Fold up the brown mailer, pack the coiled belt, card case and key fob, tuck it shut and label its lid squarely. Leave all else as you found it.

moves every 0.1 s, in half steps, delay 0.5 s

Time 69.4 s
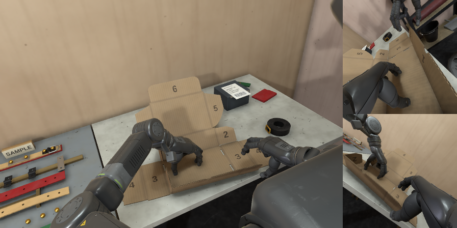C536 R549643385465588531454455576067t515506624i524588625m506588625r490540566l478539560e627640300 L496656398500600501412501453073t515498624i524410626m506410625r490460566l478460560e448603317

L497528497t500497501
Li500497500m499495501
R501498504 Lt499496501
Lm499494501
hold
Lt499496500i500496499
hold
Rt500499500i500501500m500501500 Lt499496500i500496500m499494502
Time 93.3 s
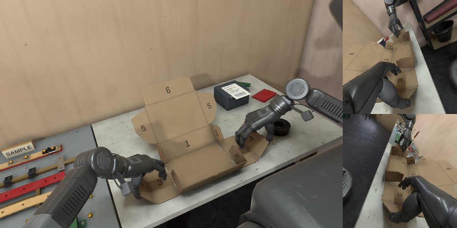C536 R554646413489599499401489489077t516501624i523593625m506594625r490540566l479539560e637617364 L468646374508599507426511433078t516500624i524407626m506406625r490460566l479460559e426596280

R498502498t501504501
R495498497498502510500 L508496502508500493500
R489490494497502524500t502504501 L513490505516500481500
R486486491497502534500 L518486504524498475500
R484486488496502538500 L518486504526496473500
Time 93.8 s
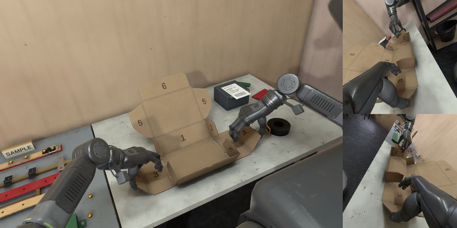C536 R551646419488599499401488488077t514501624i523593625m506594625r490540566l479539560e630616369 L465646380509599508427512433079t515500625i524407626m506406625r490460566l479460559e428597287

R484488488496504538500 L518488504526496473500
R486490489496504538500 L516490503524496473500t502496500
R480492488496506538500t502503500 L521492507524492473500
R473496484497510534500 L530496511524490475500t502496500
R465502480499512533500 L538502512524488476500
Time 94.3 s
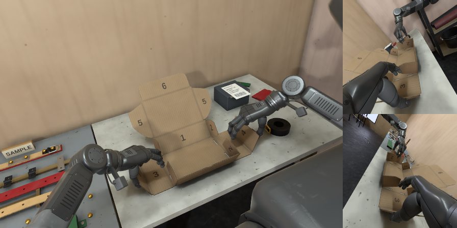C536 R549644418472596498405472490077t514501625i523593625m506594625r490540566l479539560e631619366 L468644382521596520430529435079t514500625i524407626m506406625r490460566l479460559e428600284

R465508480500512529500 L540508513523488480500e534548485
R467514481499510524500t502502500 L536514512518490483500t502498500
R471520483500508520500 L530518511515492487500
R480520489499506514500 L521518509510494492500t502499500
Rt501500500
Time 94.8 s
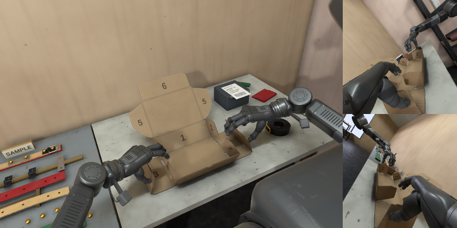C536 R542641415444583498417444496077t515502625i523593625m506594625r490540566l479539560e630626358 L474641385539583540443556440077t515498624i524407626m506406625r490460566l479460559e433609277

Lt501501500
Rt500499500
Rt500498500 Lt500502500
hold
Rt500497500 Lt499503500
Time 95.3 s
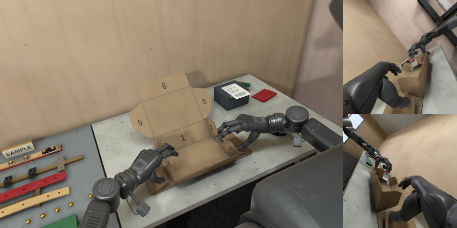C536 R535644412431572502428431502075t516503625i523593625m506594625r490540566l479539560e624634348 L481644388544572553454569445075t516497624i524407626m506406625r490460566l479460559e441620275

hold
Rt499497500 Lt499504500
Rt499497500
Lt499504500
Rt499497499
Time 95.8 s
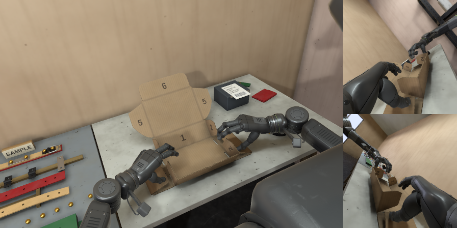C536 R535644412431572502428431502076t516503625i523593625m506594625r490540566l479539560e624634348 L481644388544572553454569445076t516497624i524407626m506406625r490460566l479460559e441620275

hold
Rt499497499
hold
hold
hold
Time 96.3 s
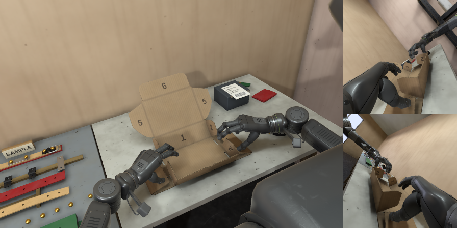C536 R535644412431572502428431502077t516501625i523593625m506594625r490540566l479539560e624634348 L481644388544572553454569445078t515500625i524407626m506406625r490460566l479460559e441620274

R521484509501494488500t499495500i500503500m500502500 L479486491492506507500t500504499i500497500m500498500
R541470519503488478500t499494500 L459470483484510515500t500505499
R560460527510488484500t500495500m500502500 L442460473492512517500m500498500
R565464529513488497500 L437464468505512513500
R568476537519486506500t501501500 L428476474518514510500t500499500e491488484
R559494550520484512500t501503500 L425492488523516507500e503502505
R534516561515486514500 L432516514520514502500t500498500e515516536
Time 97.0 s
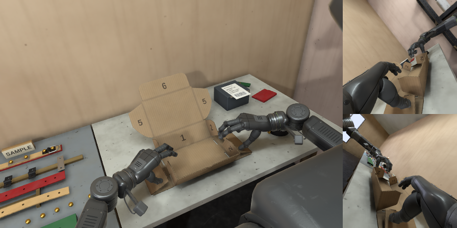C536 R538642413435576501424435500082t514498624i523594625m506595625r490540566l479539560e625633349 L478643387543575550450566443082t515502624i524405626m506406625r490460566l479460559e440619275

R511528564510490510500t500502500 L447528536515510499500
R499520543 L471520531
L489506512
hold
R501496494
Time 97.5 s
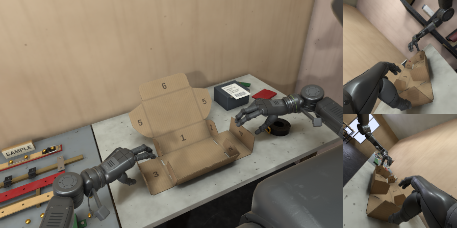C536 R553637423434575504426435482084t515496624i523596625m506596625r490540566l479539560e630626358 L461637382541575552438565456084t515503624i524404626m506404625r490460566l479460559e434611272

hold
R500500500
R498502500t500503500i500498500m500498500 L504502501t500497500i500502500m500502500
R487514493t500507501i500497500m500497500l500500499 L515514505t500494501i500501500
R474528486t500502500i500498500m500498500l500501500 L528528510t500487501i500505500m500506500r500499498l500500499
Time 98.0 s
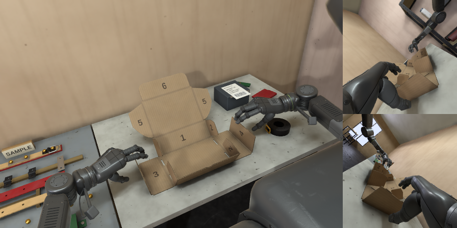C536 R553641430431572504429433477083t515498624i523596625m506596625r490540566l479539560e624623364 L455641387543572554437567461084t515503624i524404626m506404625r490460566l479460559e437614280

R469536483l500501500 L534536512t500497500i500501500m500501500r499500500l500501500
R469534483l500500501 L534534514t500503500
R473522484502502500500 L530522511502500502500i500499500r500500501
R477508485 L527508510503498503500
R480500488504502501500 L523500507
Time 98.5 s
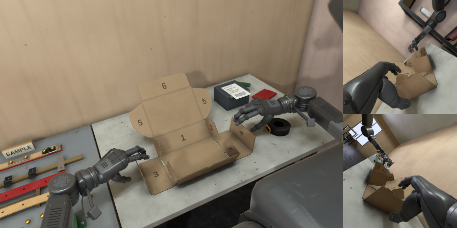C536 R551643429431572504429434477077t515502625i523594625m506594625r490540566l479539559e624624364 L457643387543572554437567461078t515499624i524405626m506406625r490460566l479460559e437615281

R482498488504502501500 L521498507502498502500
R482492490503504497500 L519492506501498504500
R482484490503502495500 L521484507499498506500t501499500
R482476490504500493500t502504501 L521476507496498509500e482482500
R482470490504500491500t502506501 L521468507494500511500t502493501e477474503
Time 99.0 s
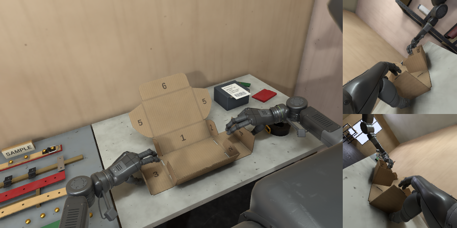C536 R544649426431572505429433477078t515500624i523593625m506594625r490540566l479539560e620627361 L465649391542572555436567461078t515499625i524407626m506407625r490460566l479461559e442619283

R476464489505500487500t503507501 L525464509494500511500t503491501e477472509
R470460485505500485500t503509501 L530462513493500513500t503490501
R465460482505500485500t504510502 L538462514491502512500t504489501
R462464479503500484500t504511502 L542464515491502512500t504489501
R455472480503500486500t505513502 L547470518491500512500t505488501
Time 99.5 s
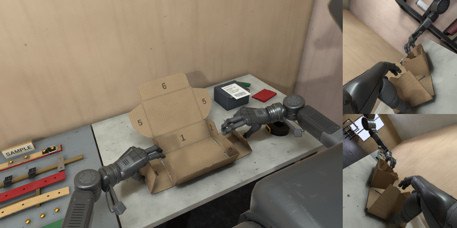C536 R540646424435575509425438477084t513495623i523593625m506594625r490540566l479539560e620628359 L468646393536576554433562459084t513506623i524407626m506407625r490460566l479461559e440618283

R453478480503498486500t506515502 L549478521491500512500t506487501
R452486477503498486500t506516502 L551486521492502510500t507487501
R453494480503500488500t507517502 L549494521492502508500t507488501
R468502485 L534502514495500505500t507490501
R485508495498498500500t508512501 L515508505t508492501
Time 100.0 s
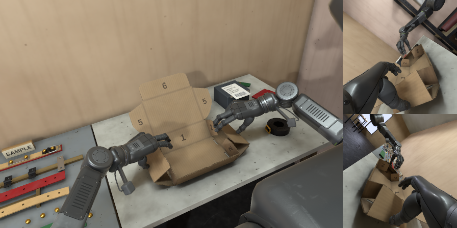C536 R533637421447584514416452474085t512494623i523593625m506594625r490540566l479539560e621625363 L475637396526584548425549455082t512504623i524407626m506407625r490460566l479461559e435609287

Lt507497501
Rt506500500 Lt507501501
Rt505495500 Lt507505501
Rt505492500 Lt506507501
R500508498t504490500 Lt506509500
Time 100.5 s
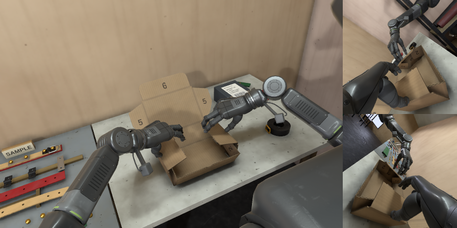C536 R525633417457589517412462473070t514508625i523593625m506594625r490540566l479539560e617623367 L484633400516589543421538452071t514492624i524407626m506407625r490460566l479461559e434603296

Rt505489500 Lt507509500
R500510498t505489499 Lt507508499
Rt505490499
Rt506492499 Lt509503500
L504510499t509500500
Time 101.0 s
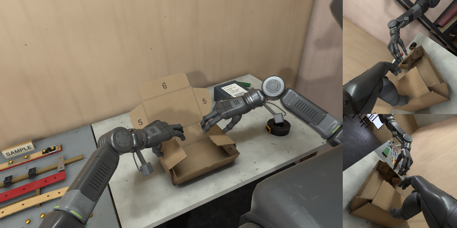C536 R524633417456588516412462472068t516511625i523593625m506594625r490540566l479539560e617623368 L484633400517589543421538452071t515493625i524407626m506407625r490460566l479461559e434603296

Rt507499500 Lt510498501
R516506503495500505500t508498500i500503500m500502500 L490504492502500492500t510499501i500497500m500497501
R547496518493500513500t508498501 L456494476505502485500t510498501m500497500
R571480530490500516500t507499501i500502500m500502500 L430480464506502483500t508498501e483500447
R577460531491500512500t503501501 L424460465503502486500t502498500e477484456
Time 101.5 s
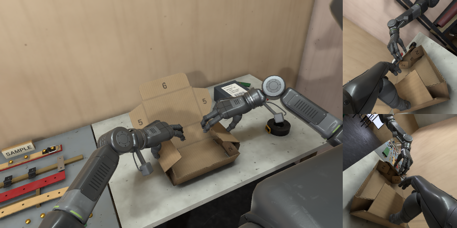C536 R525633418457589517412462472082t514497624i523593625m506594625r490540566l479539560e617623368 L484633400516589543421538452083t513504624i524407626m506407625r490460566l479461559e434603296

R563456522491504502500t496503500 L435454471495504493500t495499500
R540466507491512496500t494503500 L451462481489506495500t493499500
R518476494492518492500 L465470490484506497500t494500500
R504486482490524492500 L477478495482508496500
R497492475488526489500 L484482499482510496500
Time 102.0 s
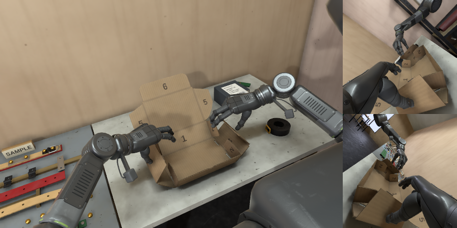C536 R534631422450586513415455474086t521494624i524596625m506595625r490540566l479539560e621622367 L474631395524586545424545454084t523503625i524404626m506404625r490460566l479461559e432604290

R492494472488528487500 L487484501482510498500t499500500
R488494471488530487500 L489484504480510498500
R486496468488532489500 L489486504480510498500
R486496468488532489500 L489486504480510498500
R486496470488530489500 L491486502480510498500
